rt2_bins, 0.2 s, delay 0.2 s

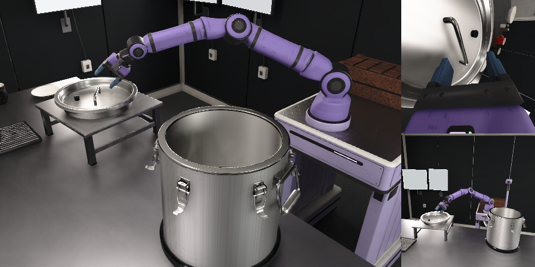R 975 -686 266, 62 -42 -66, 54 -39 75, 69. Camera 1640 680 850, -57 -65 -50, -75 66 0

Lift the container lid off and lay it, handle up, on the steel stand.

0 122 132 149 128 128 127 0
